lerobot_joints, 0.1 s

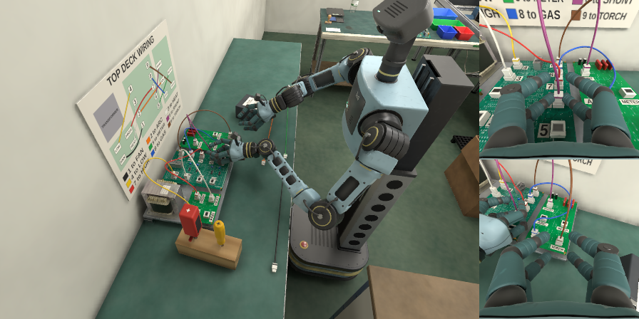R joints 47 20 -63 121 5 -93 140, 510 -3 139, 82 12 -56, 24 -96 14, 26, tips 19 -21 131, 19 22 132, -19 20 131, -19 -21 131. L joints 22 28 -43 108 -26 -54 152, 611 138 83, 97 0 -24, 0 -100 1, 21, tips 19 17 131, 19 -20 131, -19 -13 130, -19 11 130. Torso joints 664. Base. Camera 371 840 822, 13 -67 -73, -98 -18 0
{"right_j1.pos": 47.5, "right_j2.pos": 19.8, "right_j3.pos": -62.7, "right_j4.pos": 120.8, "right_j5.pos": 4.8, "right_j6.pos": -93.2, "right_j7.pos": 140.2, "right_grip.pos": 24, "right_thumb_x.pos": 18.7, "right_thumb_y.pos": -20.9, "right_thumb_z.pos": 130.9, "right_index_x.pos": 18.6, "right_index_y.pos": 21.6, "right_index_z.pos": 131.5, "right_middle_x.pos": -18.6, "right_middle_y.pos": 20.5, "right_middle_z.pos": 131.1, "right_ring_x.pos": -18.6, "right_ring_y.pos": -20.8, "right_ring_z.pos": 131.1, "left_j1.pos": 21.7, "left_j2.pos": 28.1, "left_j3.pos": -42.7, "left_j4.pos": 108.3, "left_j5.pos": -25.5, "left_j6.pos": -54.3, "left_j7.pos": 152.3, "left_grip.pos": 19, "left_thumb_x.pos": 18.7, "left_thumb_y.pos": 16.9, "left_thumb_z.pos": 131.0, "left_index_x.pos": 18.6, "left_index_y.pos": -20.1, "left_index_z.pos": 130.9, "left_middle_x.pos": -18.6, "left_middle_y.pos": -12.9, "left_middle_z.pos": 130.1, "left_ring_x.pos": -18.6, "left_ring_y.pos": 11.1, "left_ring_z.pos": 129.9, "t1.pos": 664.0, "forward.pos": 0.0, "left.pos": 0.0, "turn_left.pos": 0.0}

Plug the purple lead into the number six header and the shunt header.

{"right_j1.pos": 47.6, "right_j2.pos": 19.7, "right_j3.pos": -62.5, "right_j4.pos": 120.4, "right_j5.pos": 5.1, "right_j6.pos": -93.0, "right_j7.pos": 140.1, "right_grip.pos": 24, "right_thumb_x.pos": 18.7, "right_thumb_y.pos": -20.9, "right_thumb_z.pos": 130.8, "right_index_x.pos": 18.6, "right_index_y.pos": 21.2, "right_index_z.pos": 131.4, "right_middle_x.pos": -18.6, "right_middle_y.pos": 20.7, "right_middle_z.pos": 131.2, "right_ring_x.pos": -18.6, "right_ring_y.pos": -20.7, "right_ring_z.pos": 131.2, "left_j1.pos": 21.8, "left_j2.pos": 28.2, "left_j3.pos": -42.7, "left_j4.pos": 108.0, "left_j5.pos": -24.6, "left_j6.pos": -54.5, "left_j7.pos": 152.0, "left_grip.pos": 19, "left_thumb_x.pos": 18.7, "left_thumb_y.pos": 16.3, "left_thumb_z.pos": 131.0, "left_index_x.pos": 18.6, "left_index_y.pos": -20.1, "left_index_z.pos": 130.9, "left_middle_x.pos": -18.6, "left_middle_y.pos": 28.1, "left_middle_z.pos": 98.8, "left_ring_x.pos": -18.6, "left_ring_y.pos": -29.4, "left_ring_z.pos": 98.2, "t1.pos": 663.3, "forward.pos": 0.0, "left.pos": -0.1, "turn_left.pos": 0.0}
